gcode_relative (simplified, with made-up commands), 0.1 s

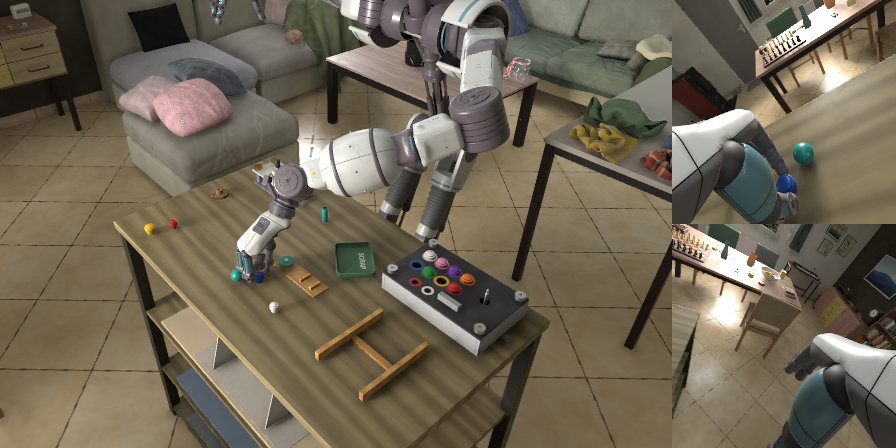R 419 -459 1312, -1 0 -100, 90 -44 -1, 119, tips 21 -14 152, 30 130 154, 6 130 155. L 854 237 929, 1 -1 -100, -99 -13 0, 13, tips 22 -34 153, 23 -80 154, 9 -55 91. Base. Camera 1390 1165 1862, -52 -61 -60, -76 65 0

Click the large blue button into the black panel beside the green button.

T2 G91 G1 X-0.8 Y0.6 Z6.0 A0.0 B0.0 C0.0 S0.0
T2 M100 (middle) 0.0 -0.1 -1.3
